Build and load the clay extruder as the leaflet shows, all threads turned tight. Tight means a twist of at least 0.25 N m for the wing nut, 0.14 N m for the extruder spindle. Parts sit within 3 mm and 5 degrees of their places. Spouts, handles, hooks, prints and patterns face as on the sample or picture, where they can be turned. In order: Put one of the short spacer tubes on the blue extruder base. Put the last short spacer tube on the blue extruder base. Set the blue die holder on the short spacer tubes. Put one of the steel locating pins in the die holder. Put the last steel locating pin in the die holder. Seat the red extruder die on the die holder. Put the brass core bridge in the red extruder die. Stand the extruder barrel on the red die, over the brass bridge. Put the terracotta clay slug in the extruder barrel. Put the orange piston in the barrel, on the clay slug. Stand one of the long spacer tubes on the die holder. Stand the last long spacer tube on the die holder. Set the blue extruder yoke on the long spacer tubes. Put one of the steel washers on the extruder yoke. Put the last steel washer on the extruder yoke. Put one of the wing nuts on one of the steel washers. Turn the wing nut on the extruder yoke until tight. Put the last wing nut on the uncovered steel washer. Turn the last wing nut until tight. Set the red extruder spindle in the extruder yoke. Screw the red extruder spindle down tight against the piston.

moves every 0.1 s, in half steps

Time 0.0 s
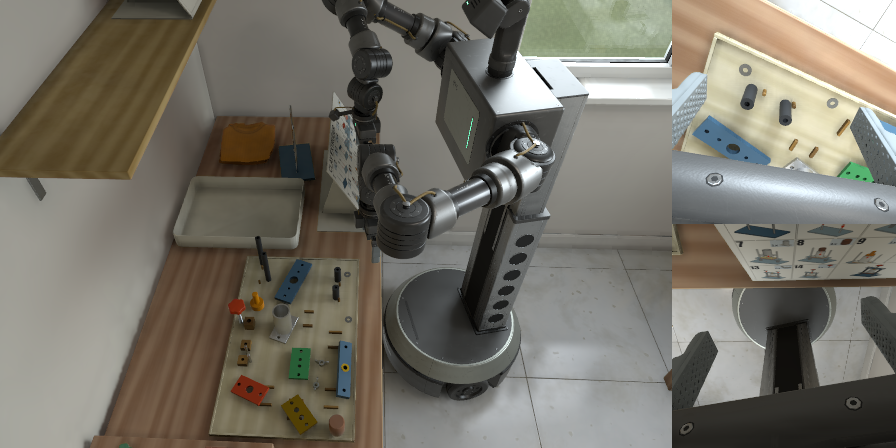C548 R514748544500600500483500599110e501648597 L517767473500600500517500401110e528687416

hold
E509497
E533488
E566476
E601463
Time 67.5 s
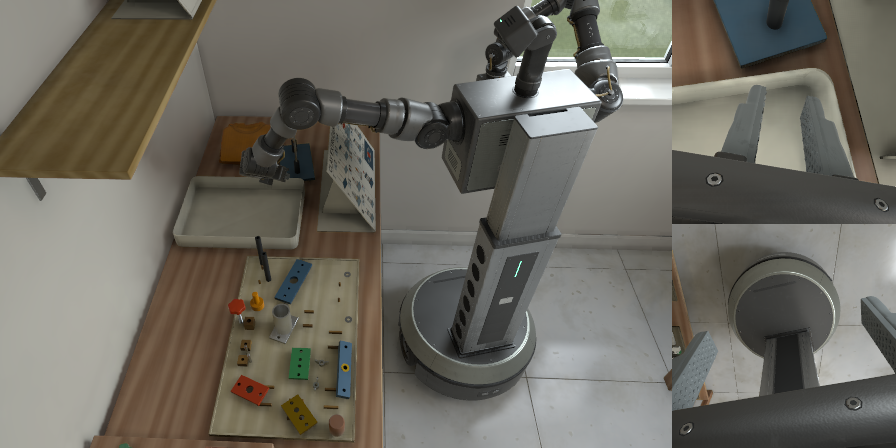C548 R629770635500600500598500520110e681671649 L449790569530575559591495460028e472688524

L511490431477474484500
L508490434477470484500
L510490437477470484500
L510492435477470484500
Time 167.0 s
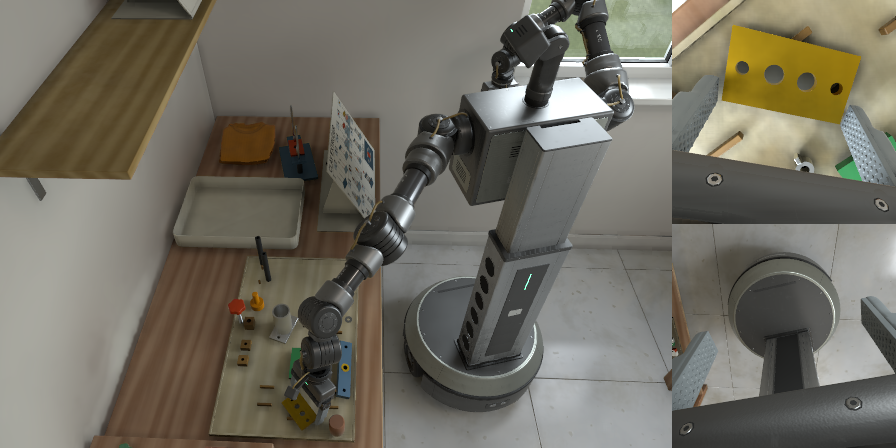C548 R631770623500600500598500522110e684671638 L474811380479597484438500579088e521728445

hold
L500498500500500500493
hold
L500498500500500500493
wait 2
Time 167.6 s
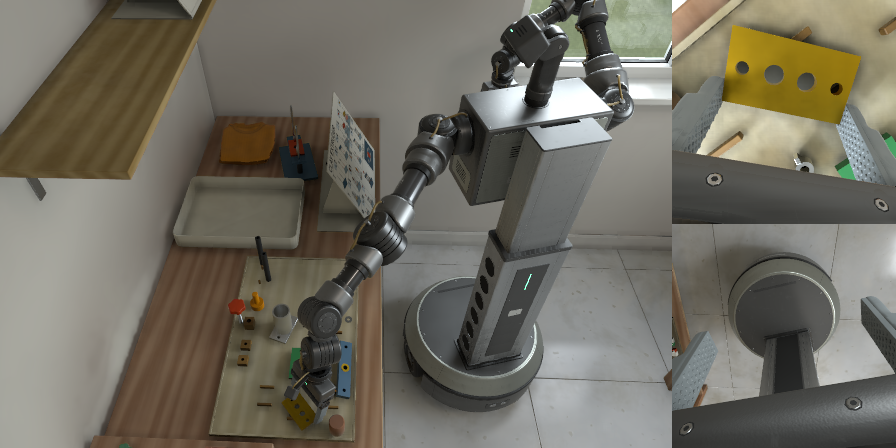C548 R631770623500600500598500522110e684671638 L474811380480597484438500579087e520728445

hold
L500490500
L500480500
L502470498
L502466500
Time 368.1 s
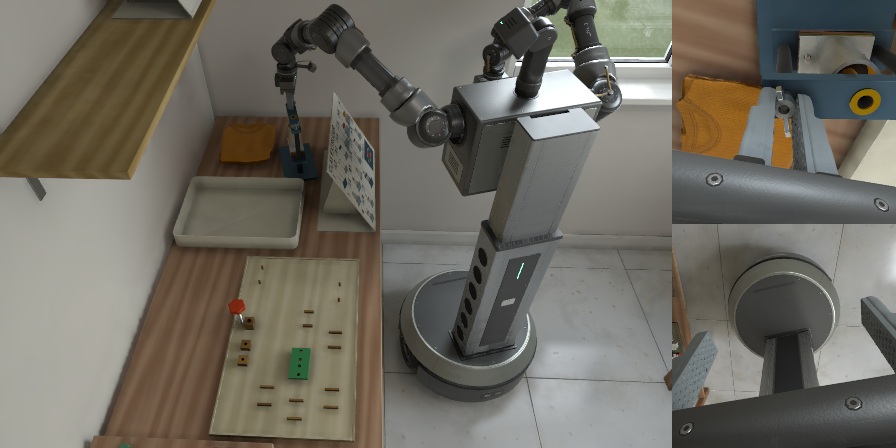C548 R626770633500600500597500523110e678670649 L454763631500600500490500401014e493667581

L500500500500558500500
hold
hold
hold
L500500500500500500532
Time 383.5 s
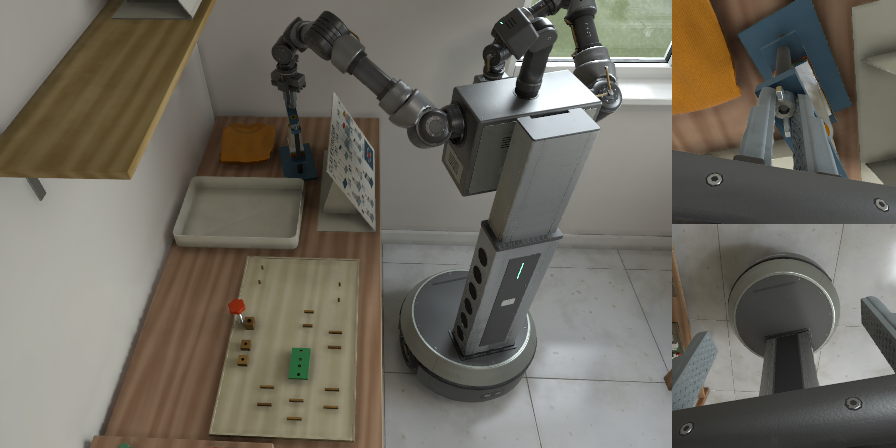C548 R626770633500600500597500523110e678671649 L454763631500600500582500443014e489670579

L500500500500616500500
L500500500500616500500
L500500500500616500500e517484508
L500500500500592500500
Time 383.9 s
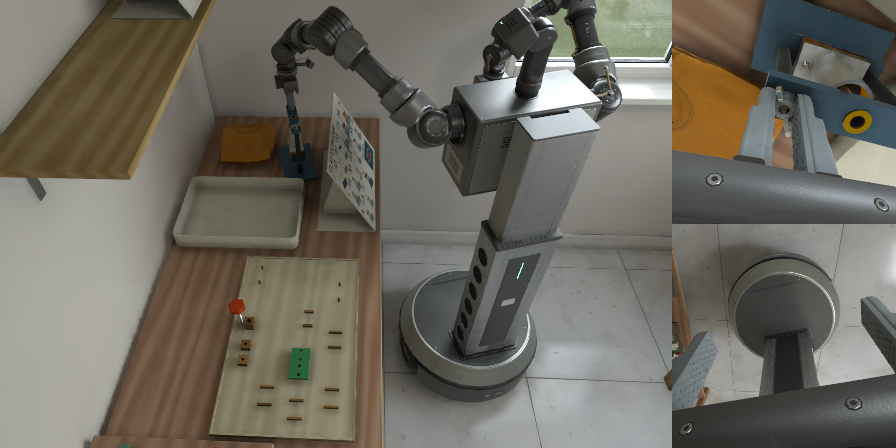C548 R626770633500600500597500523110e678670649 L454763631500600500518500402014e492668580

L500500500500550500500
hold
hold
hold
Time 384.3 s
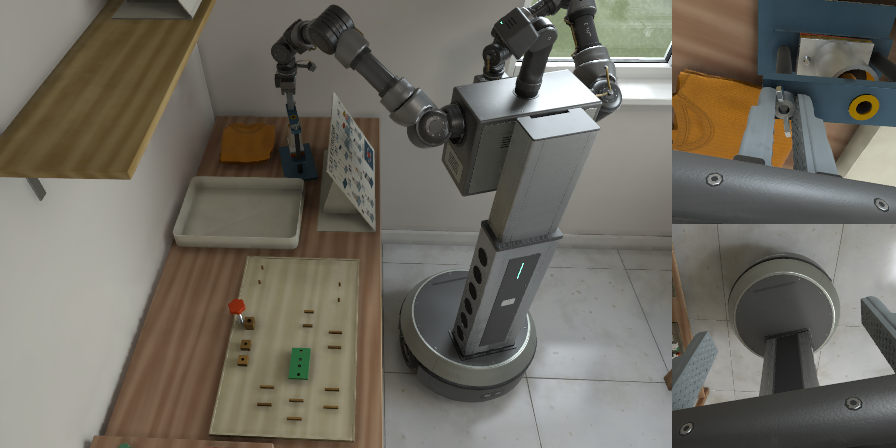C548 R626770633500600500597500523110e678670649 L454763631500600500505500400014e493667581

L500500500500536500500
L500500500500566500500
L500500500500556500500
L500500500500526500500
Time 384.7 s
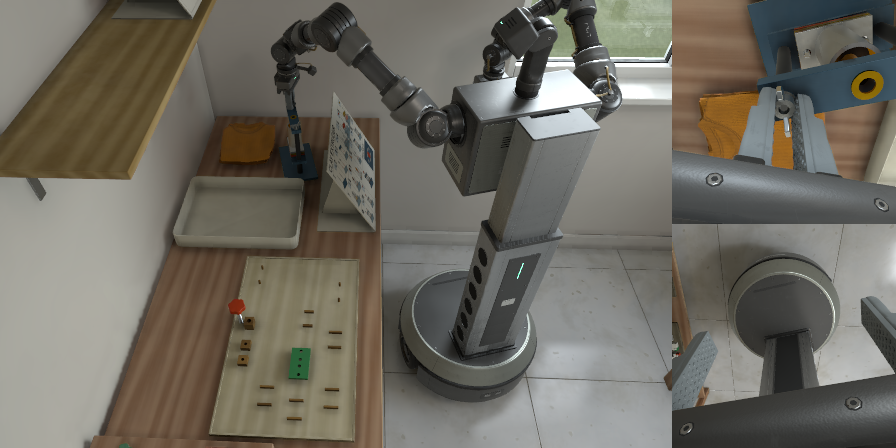C548 R626770633500600500597500523110e678670649 L454763631500600500473500404014e494666582

hold
hold
L500500500500498500532
hold
hold
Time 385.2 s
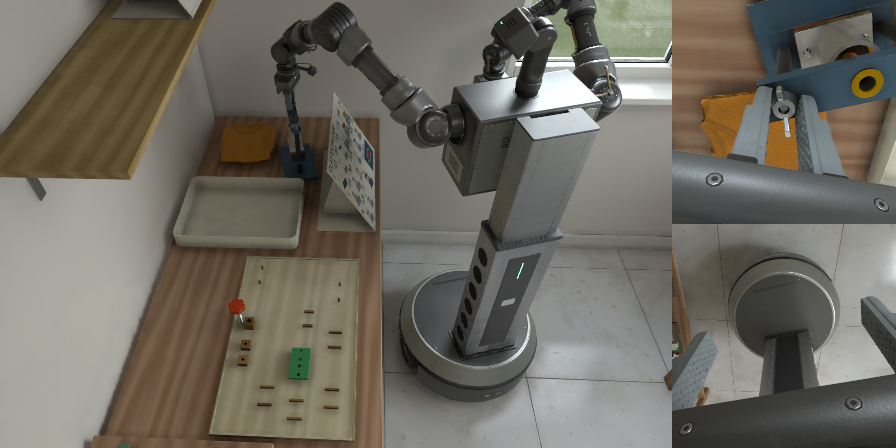C548 R626770633500600500597500523110e678670649 L454763631500600500472500404027e494666582

hold
hold
hold
L500498500500494500500
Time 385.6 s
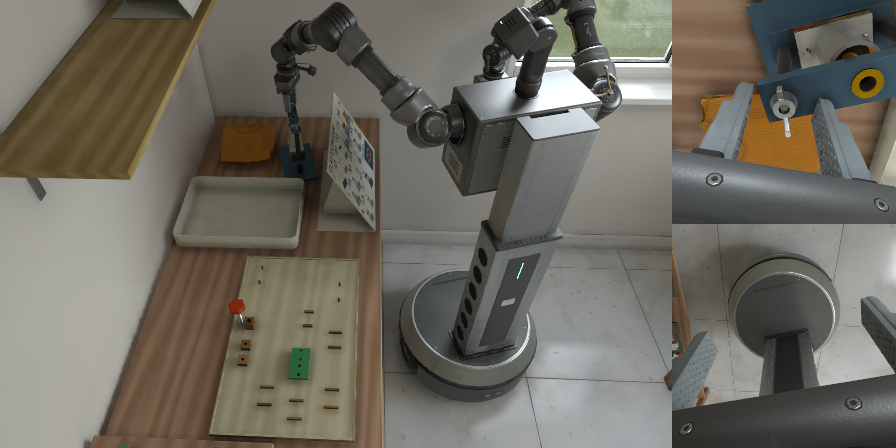C548 R626770633500600500597500523110e678670649 L454763631500600500473500404046e494666582

L500500500500458500500
L500500500500416502500
L500500500500390500500
L500498500500386500500e476520483
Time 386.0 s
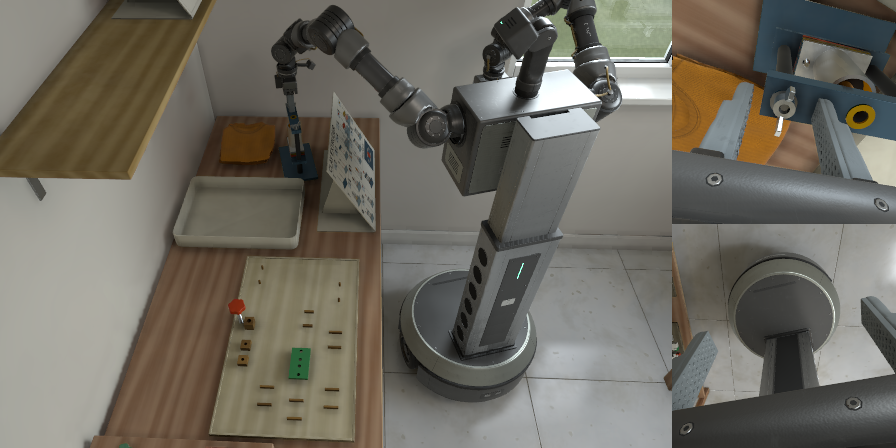C548 R626770633500600500597500523110e678670649 L454763631500600500529500404046e492667581

L500500500500386500500
L500500500500386500500
L500500500500386500500
L502500500500386500500
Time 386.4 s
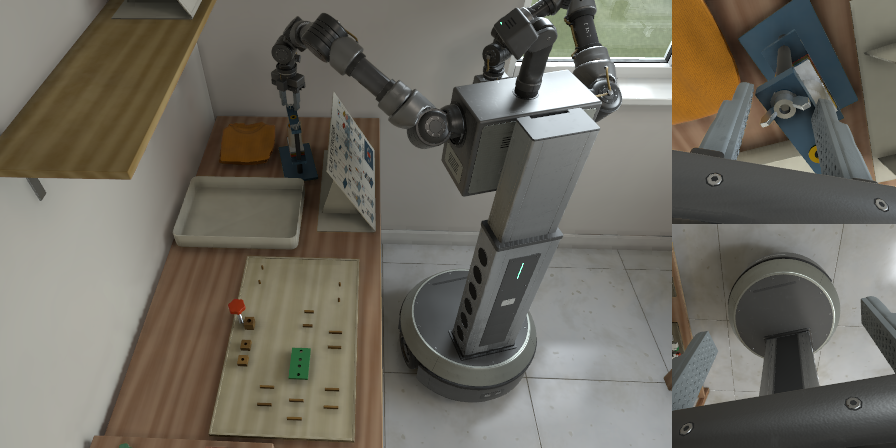C548 R626770633500600500597500523110e678671649 L454763631500600500588500453046e488671578

L502500498500388502500
L500500500500388500500
L500498500500386500500
L500500500500386500500
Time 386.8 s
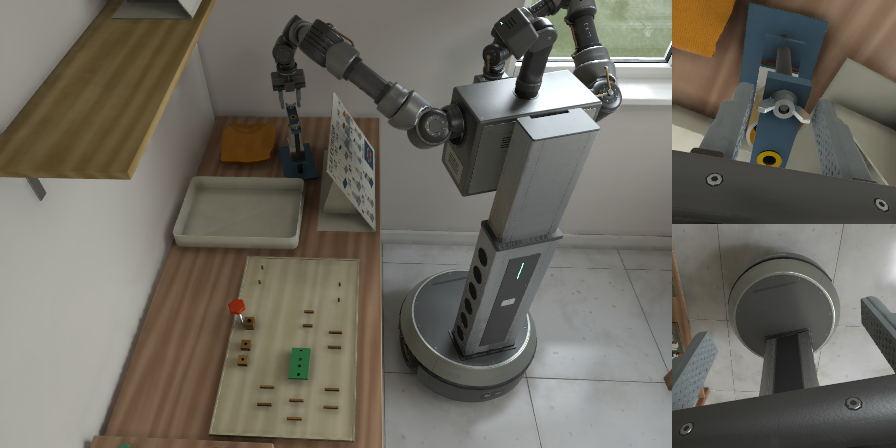C548 R626770633500600500597500523110e678671649 L454763631500600500596500529046e485675577

L500500500500386500500e483524494
L500500500500388500500
L500500500500386500500
L500500500500394500500
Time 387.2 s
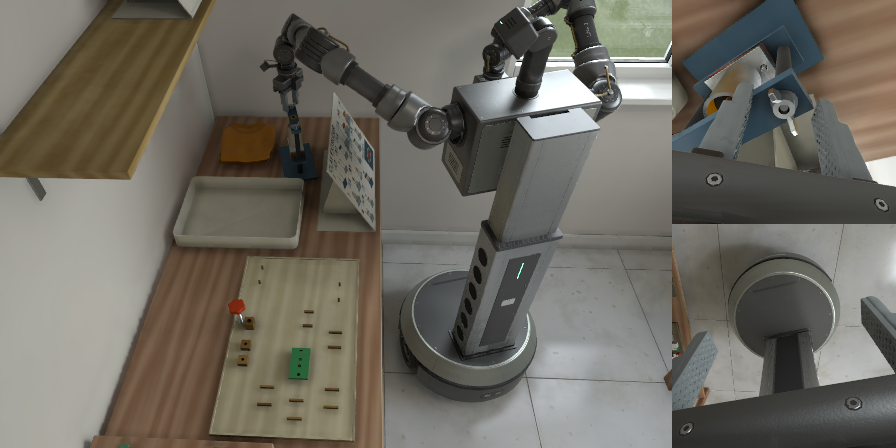C548 R626770633500600500597500523110e678670649 L453763631500600500548500588046e482679576

L500500500500430500500e500502500
hold
L502498500
hold
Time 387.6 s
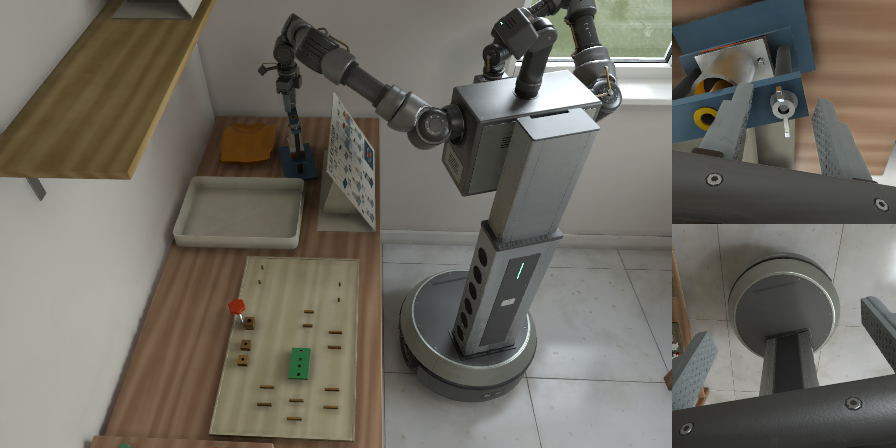C548 R626770633500600500597500523110e678671649 L454763631500600500528500596046e482680576

hold
L500500500500500500497
hold
hold
L502500498500500500497
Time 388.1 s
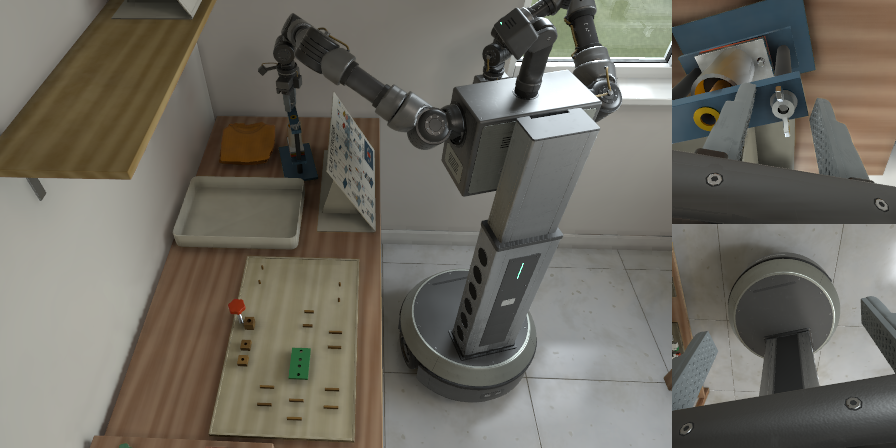C548 R626770633500600500597500523110e678671649 L454763631500600500528500596043e482679576

hold
L500500500500500500497
hold
L500500500500500500497
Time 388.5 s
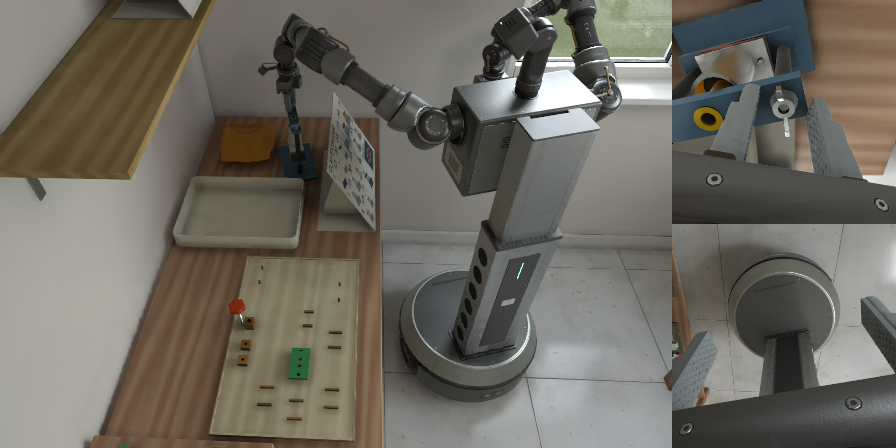C548 R626770633500600500597500523110e678671649 L454763631500600500528500596037e482680576

hold
L500498500500500500497
L500498500
L500500500500500500497
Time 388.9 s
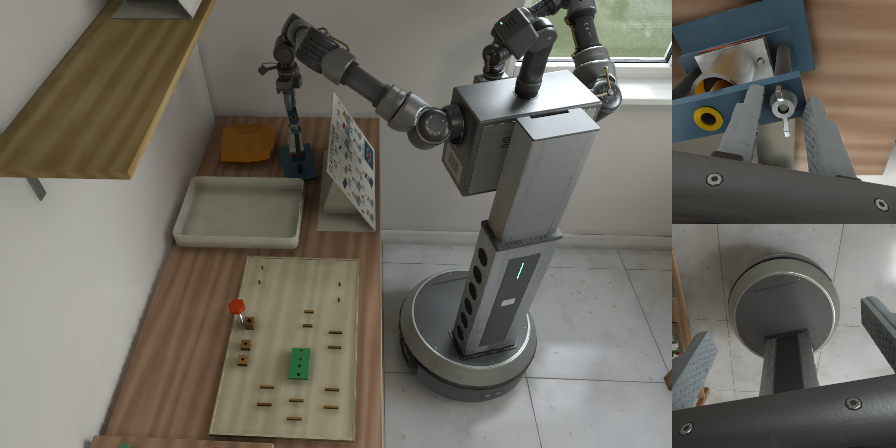C548 R626770633500600500597500523110e678671649 L454763631500600500528500596031e482679576

hold
L500500500500500500497
hold
L502498498500500500497
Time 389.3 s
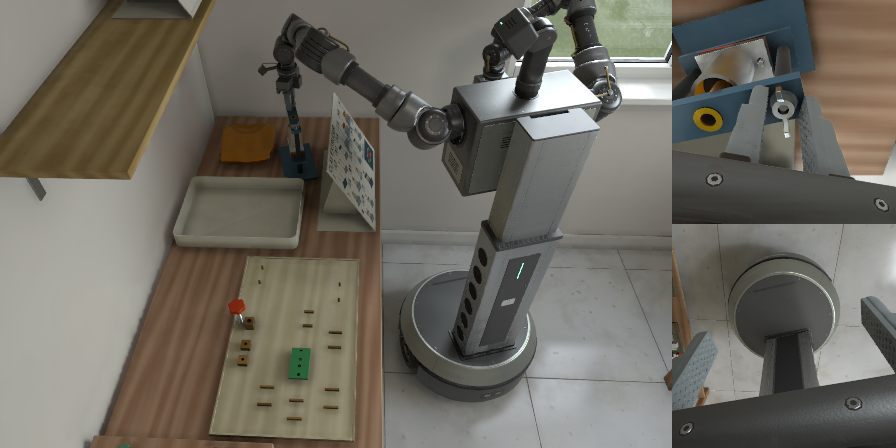C548 R626770633500600500597500523110e678671649 L454763631500600500528500596025e482680576

hold
L500500500500500500497
hold
L500500500500500500497
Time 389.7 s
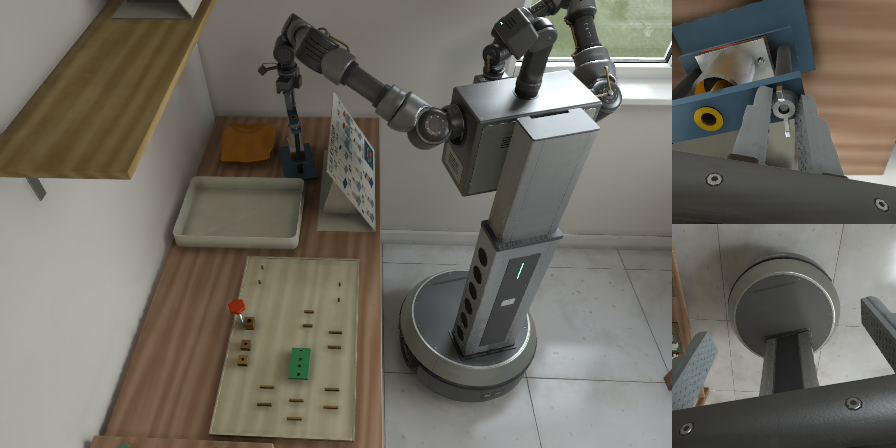C548 R626770633500600500597500523110e678671649 L454763631500600500528500596019e482680576

hold
L500500500500500500497
hold
L500500500500500500497
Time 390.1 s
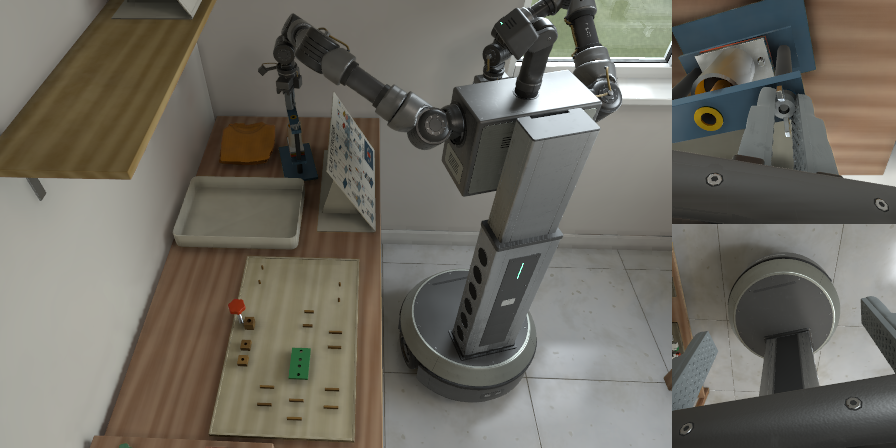C548 R626770633500600500597500523110e678671649 L454763631500600500528500596014e482680576

hold
hold
L500500500500524500500
L500500500500564500500
L500500500500596500500
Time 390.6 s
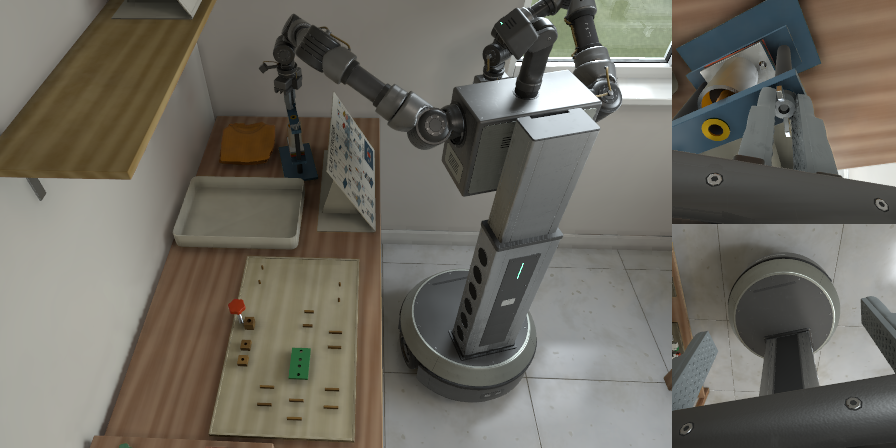C548 R626770633500600500597500523110e678671649 L454763631500600500545500589014e483679576

L500500500500610500500
L500500500500612500500
L500500500500614500500
L500500500500612500500e512484503
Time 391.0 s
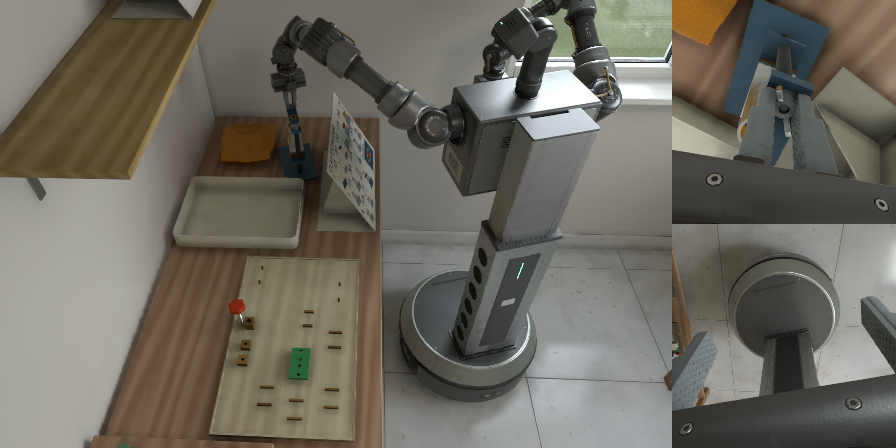C548 R626770633500600500597500523110e678671649 L454763631500600500597500524014e486674577

L500500500500612500500
L500500500500588500500
L500500500500548500500
hold
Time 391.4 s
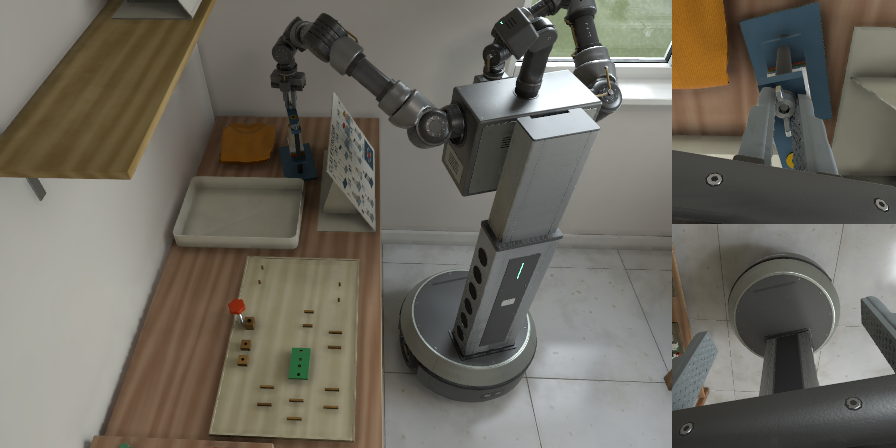C548 R626770633500600500597500523110e678671649 L454763631500600500597500475014e488672578

hold
hold
L502500500500544500500
L502500500500588500500
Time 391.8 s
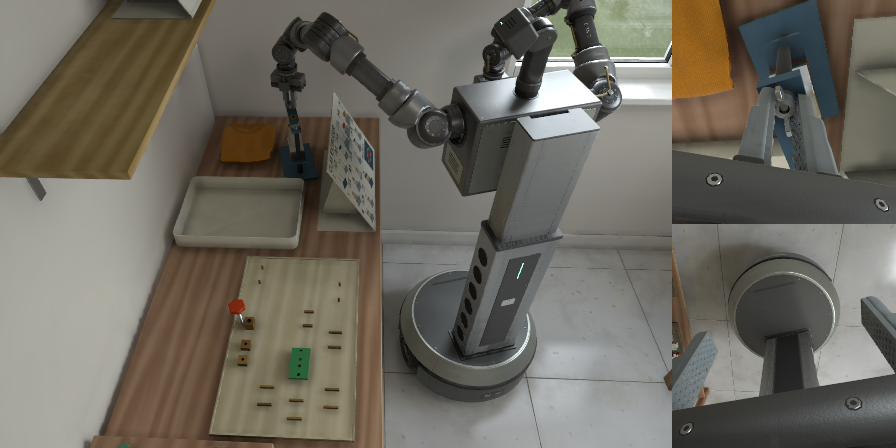C548 R626770633500600500597500523110e678671649 L454763631500600500591500458014e488671578

L502500500500612500500e508492503
L502500500500606500500e498502500
L502500500500572500500
L500500500500534500500
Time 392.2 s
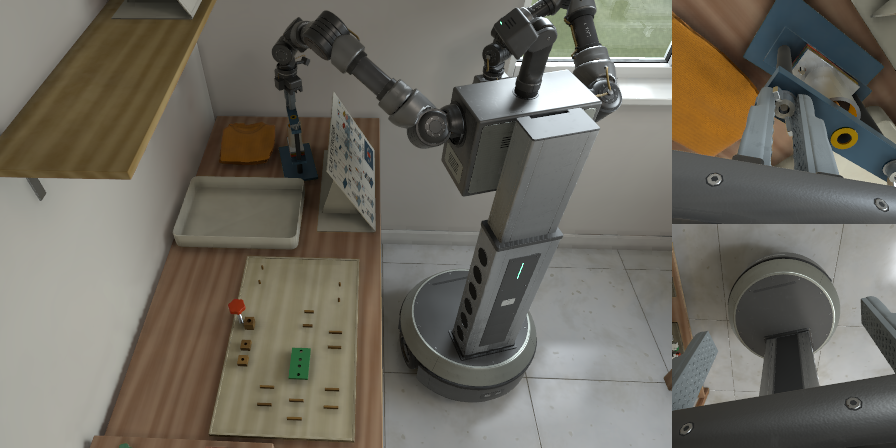C548 R626770633500600500597500523110e678671649 L454763631500600500553500415015e489670579

hold
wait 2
L502500500500502500515
hold
hold
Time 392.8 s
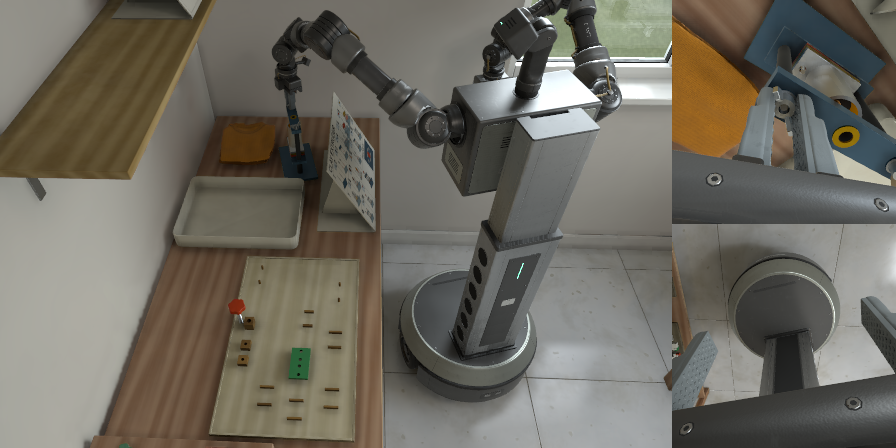C548 R626770633500600500597500523110e678671649 L454763631500600500551500414020e489670579

L500500500
hold
hold
hold
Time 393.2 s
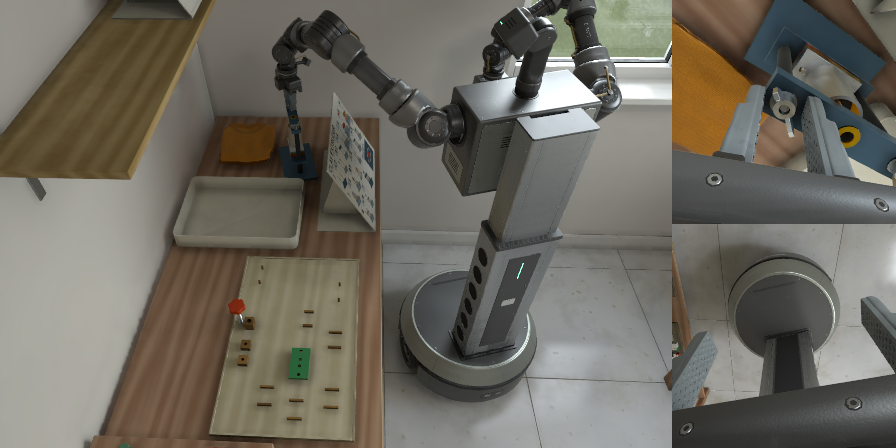C548 R626770633500600500597500523110e678671649 L454763631500600500551500414030e489670579

hold
L500482500500500500537
L501464496
L499442480500492500500
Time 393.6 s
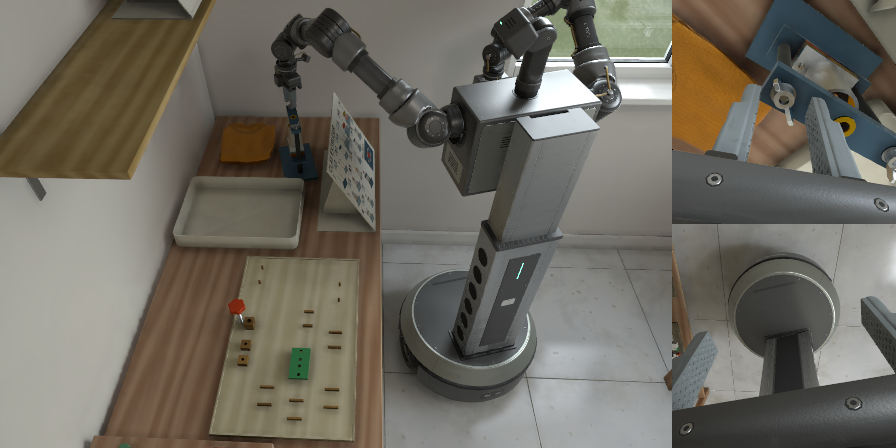C548 R626770633500600500597500523110e678671649 L454758631500600500551500414043e490668578

L496434455500484500500
L489436424500472500500
L486450401500464500500e484470407
L484468389500458500500
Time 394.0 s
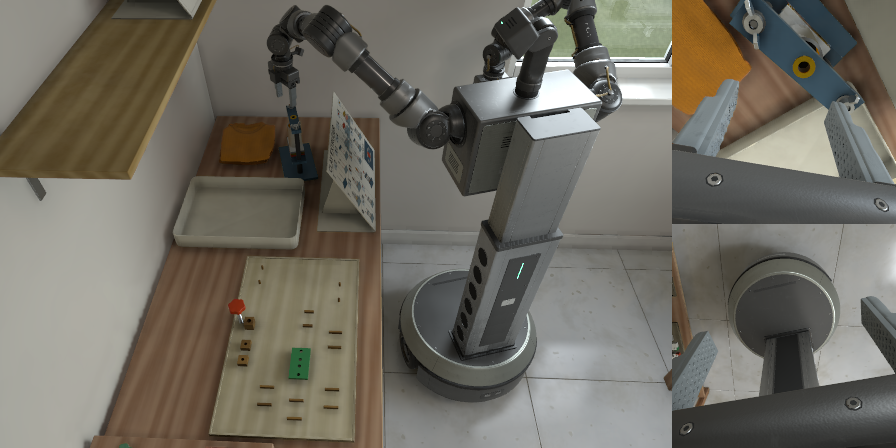C548 R626770633500600500597500523110e678671649 L452748618500600500565500424067e490661565

L482484385500458500500
L483494383500458500500
L483500383498458500500
L485504383498458500500
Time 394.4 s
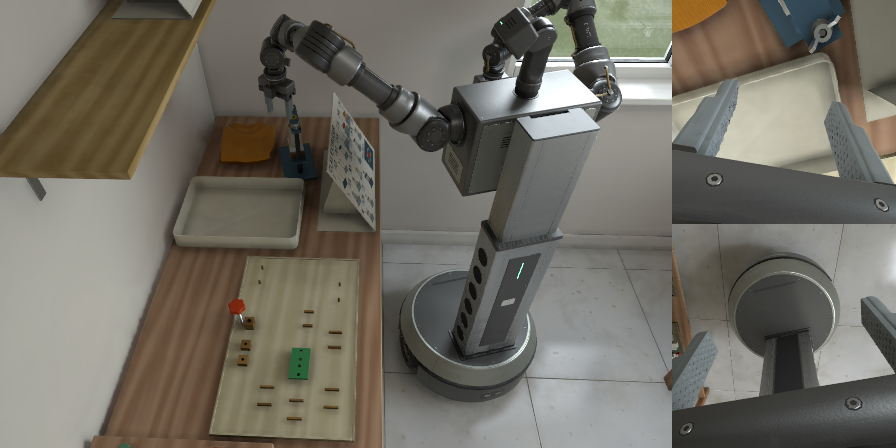C548 R626770633500600500597500523110e678671649 L448746592500600501586501449067e486660543

L483508381498456500500
L483512383500458500500
L483516383500458500500
L482518385498458500500
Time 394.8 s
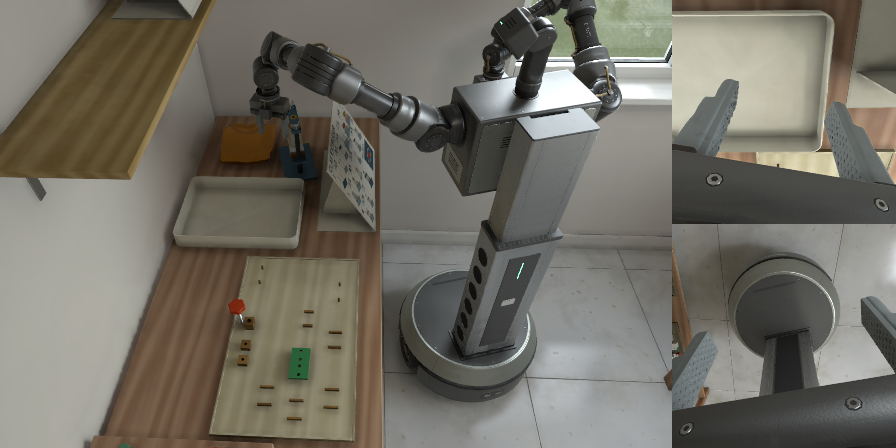C548 R626770633500600500597500523110e678671649 L445748569500600501597501476067e484663523

L485518383498456500500
L484520385498458500500
L484522385500458500500
L482522385498458502500
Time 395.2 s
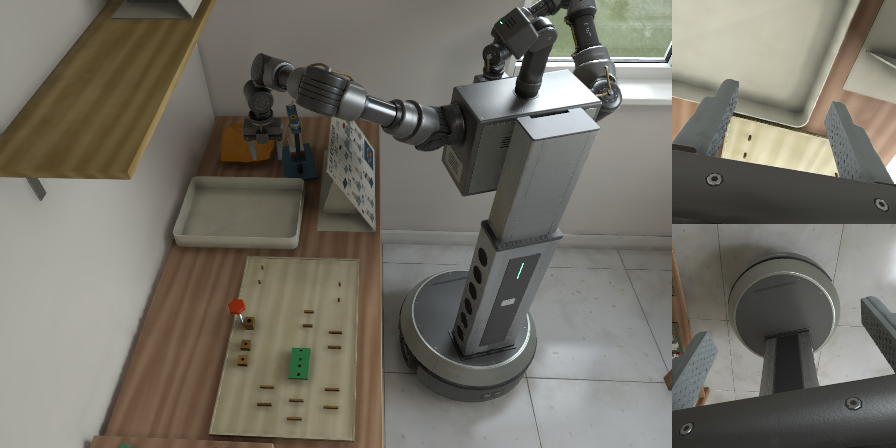C548 R626770633500600500597500523110e678671649 L441752546500600501600500505067e487667506

L482522385498458502500
L482524387498458500500
L484526387500458500500
L484528387500458500500
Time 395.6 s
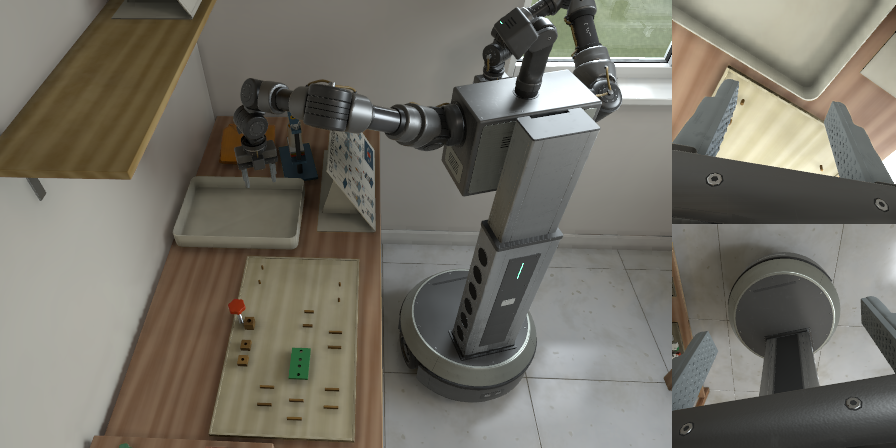C548 R626770633500600500597500523110e678671649 L438758523500600501594500534067e491671494

L484530385500458502500
L484530387498458502500e513528457
L482530387498458502500
L482532389500458500500
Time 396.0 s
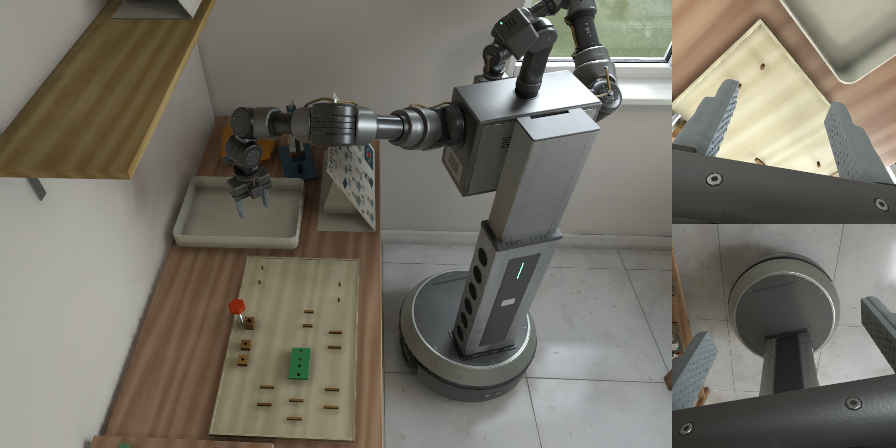C548 R626770633500600500597500523110e678671649 L435764500499600500580501560067e494676485

L484534389500458500500
L484536391500458500500
L484536389498458502500
L484538389498458502500
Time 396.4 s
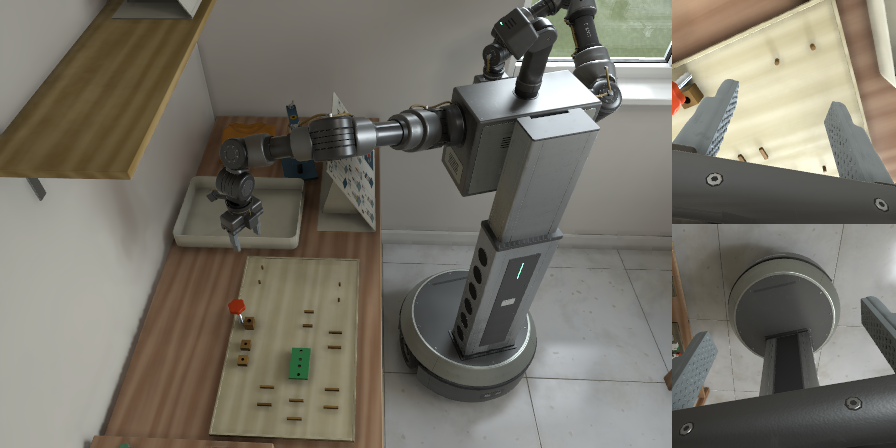C548 R626770633500600500597500523110e678671649 L431771478499600500560501580067e493683481

L484540391498458502500
L484542391500458500500
L483544393500458500500
L485548399498460500500
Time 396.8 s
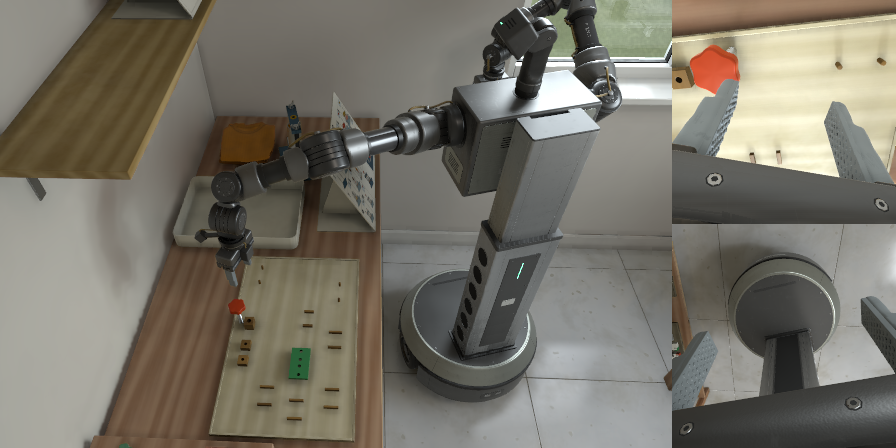C548 R626770633500600500597500523110e678671649 L428780456499600500534500594067e488694481

L486550407498462500500
L489544430498470502500
L491534459498480502500
L496520481
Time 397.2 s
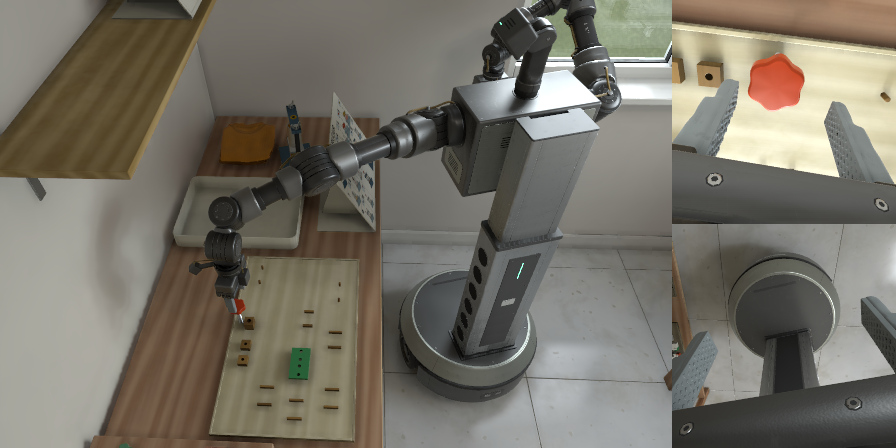C548 R626770633500600500597500523110e678671649 L426788444499600499515501599067e482709484

hold
hold
hold
hold
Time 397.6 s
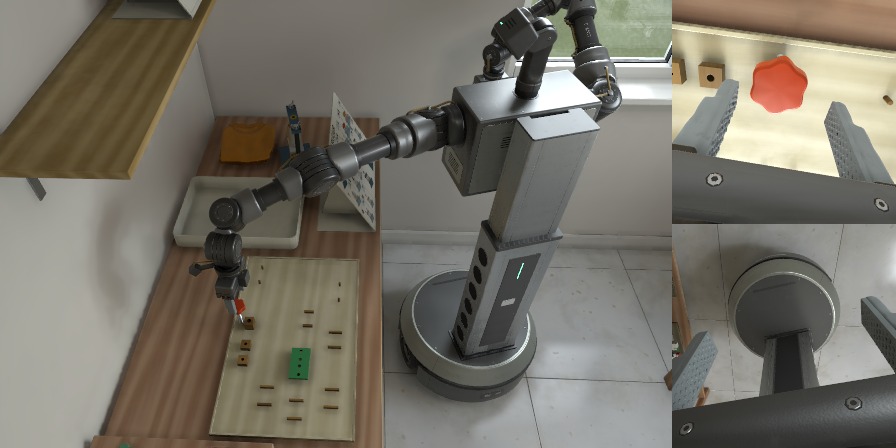C548 R626770633500600500597500523110e678671649 L426789444499600499515501599067e482711485

L497510496500498500500
L495520491502496498500
L495530495
L496534498
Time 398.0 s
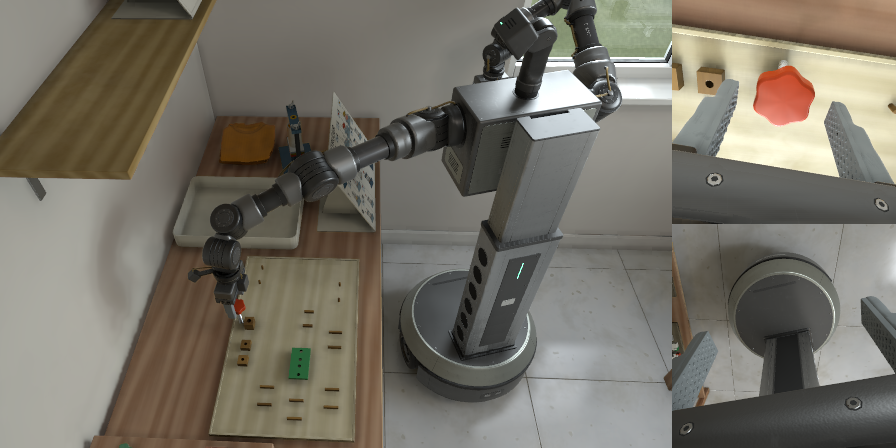C548 R626770633500600500597500523110e678671649 L425793443500600500514500599067e481715485

L500530500
L502520498
hold
L500502500
